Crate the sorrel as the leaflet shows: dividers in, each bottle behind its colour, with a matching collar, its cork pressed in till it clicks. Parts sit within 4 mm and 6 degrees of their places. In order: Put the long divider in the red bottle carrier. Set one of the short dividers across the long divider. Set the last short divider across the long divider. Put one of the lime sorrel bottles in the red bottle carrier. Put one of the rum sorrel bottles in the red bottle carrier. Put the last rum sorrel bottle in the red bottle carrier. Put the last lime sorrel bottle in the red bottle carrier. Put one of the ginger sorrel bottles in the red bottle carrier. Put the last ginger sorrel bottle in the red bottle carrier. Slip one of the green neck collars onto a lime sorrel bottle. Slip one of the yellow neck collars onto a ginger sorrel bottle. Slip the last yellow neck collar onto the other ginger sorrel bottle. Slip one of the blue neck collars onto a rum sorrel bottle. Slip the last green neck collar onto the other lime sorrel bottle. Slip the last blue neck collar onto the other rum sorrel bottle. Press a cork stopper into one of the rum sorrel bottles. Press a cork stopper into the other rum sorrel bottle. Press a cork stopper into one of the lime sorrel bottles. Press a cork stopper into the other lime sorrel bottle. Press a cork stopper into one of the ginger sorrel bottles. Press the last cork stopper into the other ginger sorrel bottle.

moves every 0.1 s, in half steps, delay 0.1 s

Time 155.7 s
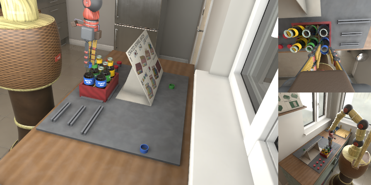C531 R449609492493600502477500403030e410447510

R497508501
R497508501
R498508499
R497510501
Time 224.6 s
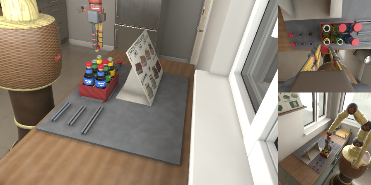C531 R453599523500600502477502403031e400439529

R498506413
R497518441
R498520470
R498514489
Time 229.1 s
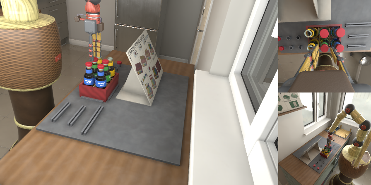C531 R453605507500600500477500403046e405443520

R524482574
R536498593
R538516605
R536528603
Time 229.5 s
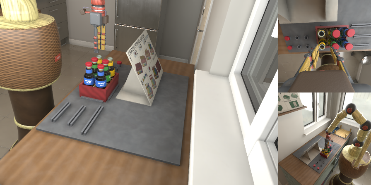C531 R458600521500600499477499403048e405441528

R531540597
R528550594
R528556591
R528558591
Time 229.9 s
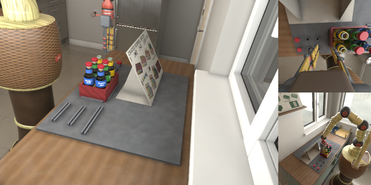C531 R466609543499600498477498403049e415448539

R528560591
R528560591
R529558589504500498500
R527558588
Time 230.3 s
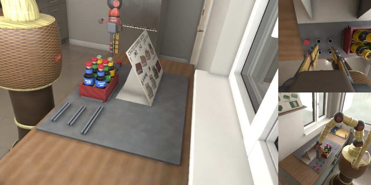C531 R473622562499600498477498403049e426460551

R526558585
R523556576
R516546553
R507534526
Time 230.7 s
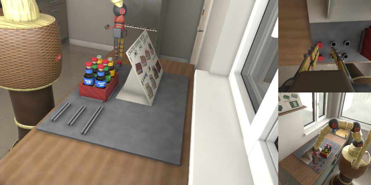C531 R479636582499600498477498403049e435475565

R502516508
R498504499
hold
hold
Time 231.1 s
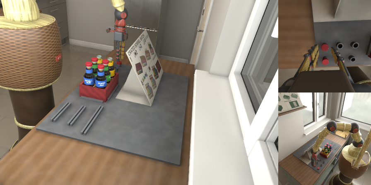C531 R480640584500600499477499403049e436477566

hold
hold
hold
hold
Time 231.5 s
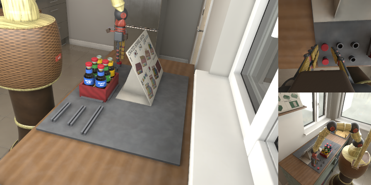C531 R480640585500600499477499403049e436477566

hold
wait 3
R499506497
R498514496
R498520496
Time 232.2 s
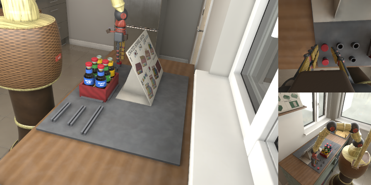C531 R480642584500600499477499403049e437478566

R498520496502500501460
R497516498502500501460
R497510498501500498460
hold
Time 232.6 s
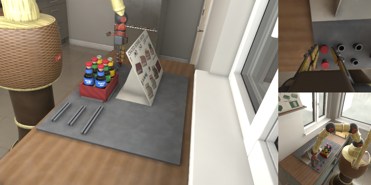C531 R480646584499600500477500403049e438481566

R497498498
R498496499500498500460
R498498499500498500464
R498498499500500500500
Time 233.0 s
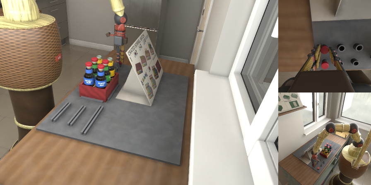C531 R480646584500600500477500403031e438482567

hold
hold
hold
R498478499
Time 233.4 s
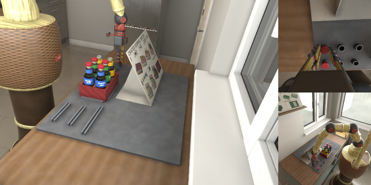C531 R480646584500600500477500403031e438482567

R498460496
R495450485
R493450470
R491446447
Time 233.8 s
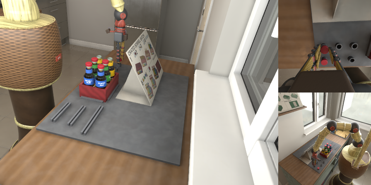C531 R480639582500600500477500403031e436477565

R491440428
R489438417
R488436414
R488436414
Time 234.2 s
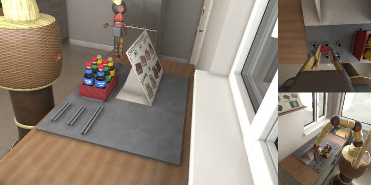C531 R478625565500600501477501403031e429463552

R488438414
R486438413
R486438413
R487438412
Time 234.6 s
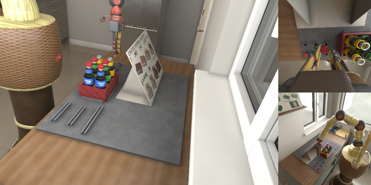C531 R475614549500600501477501403031e423455543

R489440413
R489440413
R487446412
R490464415
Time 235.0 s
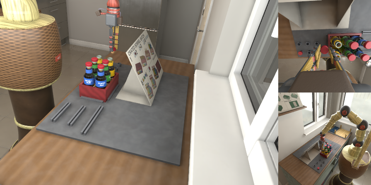C531 R473602531500600501477501403031e415446533

R490488425
R493512451
R498524477
R498518492
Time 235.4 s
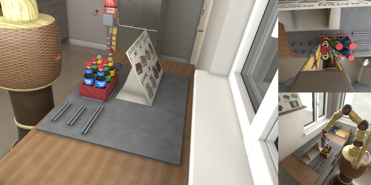C531 R472601518499600501477501403031e412445526

hold
hold
hold
R498496499
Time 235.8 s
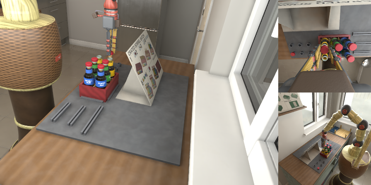C531 R471602518500600500477500403031e413446525

hold
hold
hold
hold
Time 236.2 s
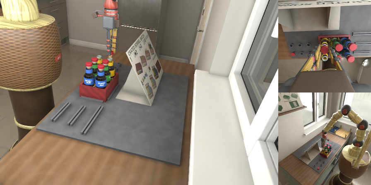C531 R472602518500600500477500403031e414446525

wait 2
R497498498
R498502499
R498506499
R498508499
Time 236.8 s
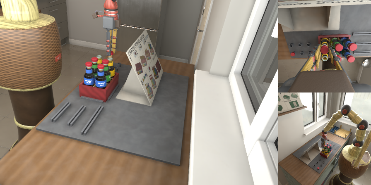C531 R472603518499600500477500403031e414447525

R497508498
R497508498
R497508498
R498508499
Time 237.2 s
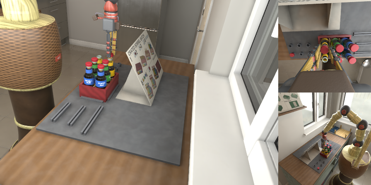C531 R472606518499600501477500403031e415448525

R498508499
R498508499
R497510498
R497510498
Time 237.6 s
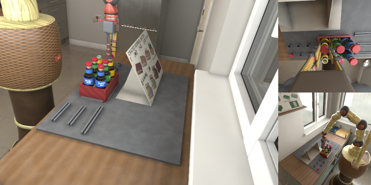C531 R472608518499600500477500403031e417449525

R496508500
R496512500
R494516498
R493520500
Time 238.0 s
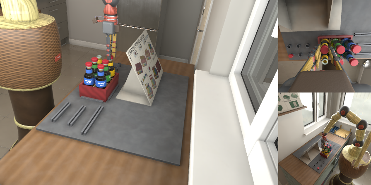C531 R472609518500600500477500403031e418450525

R493524500
hold
hold
R494514498
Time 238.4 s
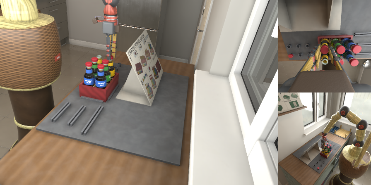C531 R472609518500600500477500403031e418450525

R496506500500500500515
R496504500
R496504500
R496504500500500500500
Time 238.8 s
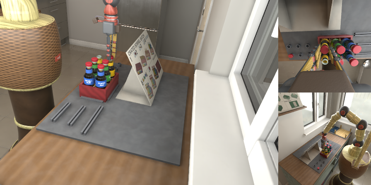C531 R472609518500600500477500403031e418450525

hold
R497496498
hold
hold
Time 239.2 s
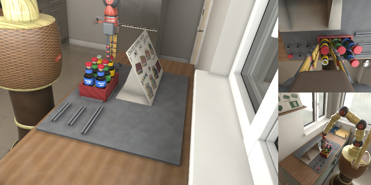C531 R472610518499600500477500403046e418450525

R497494498
R498478499
R497460501
R495454511500500500503
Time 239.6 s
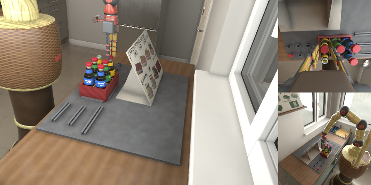C531 R472607518500600500477500403046e417449525

R492460528
R487478558
R487498584
R485522595
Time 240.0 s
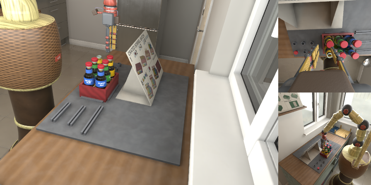C531 R470601527500600500477500403048e411444529

R486540593
R484550589
R483552586
R483554586
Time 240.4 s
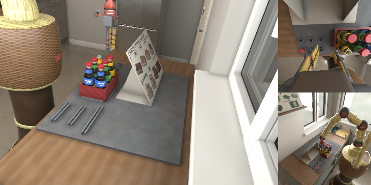C531 R467611549499600499477499403049e417450542

R485554587
R485554587
R486554586
R486556586
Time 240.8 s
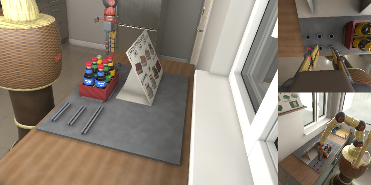C531 R465621566499600499477498403049e421456551

R484556585
R485556580
R488552571
R492542547
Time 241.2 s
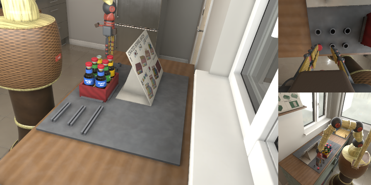C531 R463634583499600498477498403049e426466565

R494530525
R496516507
hold
hold
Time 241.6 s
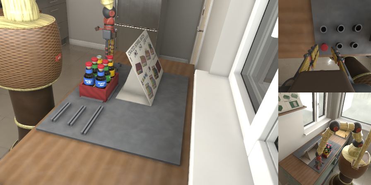C531 R462640589499600499477499403049e428473571

hold
hold
hold
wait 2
R498506499
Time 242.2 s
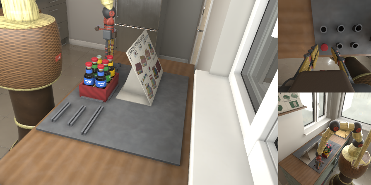C531 R462640589500600500477499403049e428473571

R497514501
R497522501
R498522499501500498460
R498518499501500498460
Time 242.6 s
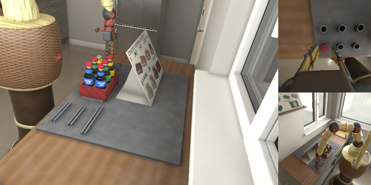C531 R462644589500600500477499403049e430477572

R497510498500500500460
R498502499
R498498499
R498496499501500498460
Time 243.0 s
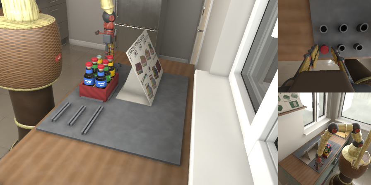C531 R462647589500600500477499403047e431478572

R498496499501500498460
R498496499500500500466
hold
hold
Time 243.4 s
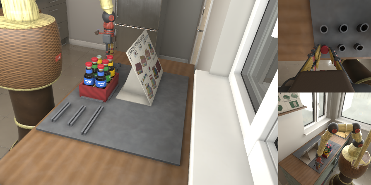C531 R462647589500600500477500403031e431478572

hold
R499478497
R498458496
R497450486
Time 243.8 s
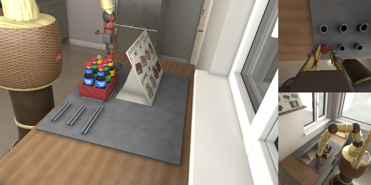C531 R462644589500600500477500403031e429475571

R495452471
R492448445
R492440426
R491436416
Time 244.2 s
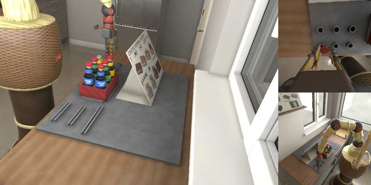C531 R461633581500600500477500403031e425465562

R491436414
R492438412
R492438412
R492438412
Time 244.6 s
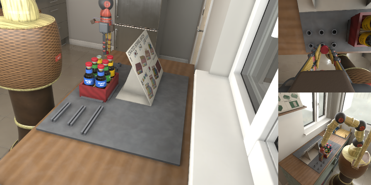C531 R460620563500600501477501403031e418453549

R492438412
R490440411
R491440409
R491440409
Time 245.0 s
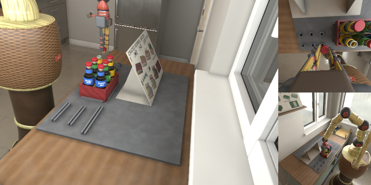C531 R458609547500600501477501403031e411446540

R491446409
R492466415
R493488425
R495510452
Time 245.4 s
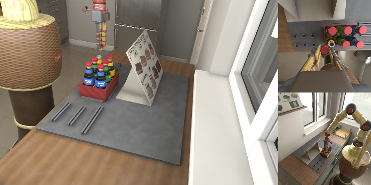C531 R457599528500600501477501403031e403440530

R498522477
R498518492
hold
hold
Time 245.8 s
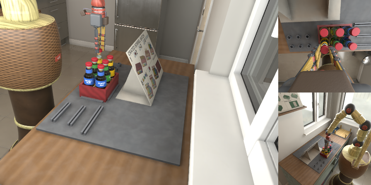C531 R457603521499600500477500403031e405442528

hold
hold
hold
hold
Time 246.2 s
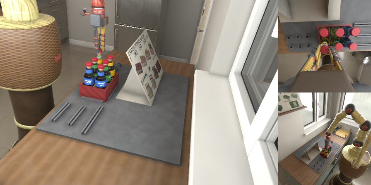C531 R456602521500600500477500403031e405442528

hold
hold
hold
hold
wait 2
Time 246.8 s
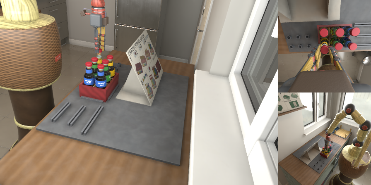C531 R456602521500600500477500403031e405442528

hold
R497500498
R497504498
R497508498
R498508499
R498508499
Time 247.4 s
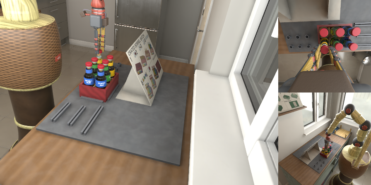C531 R456604521499600500477500403031e406443527

R497508498
R497510498
R497510498
R497508498
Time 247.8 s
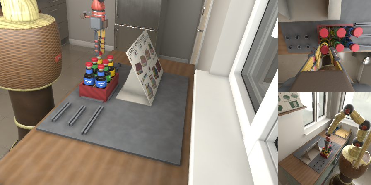C531 R456606521500600500477500403031e408444527

R498508499
R498508499
R496508500
R496508500
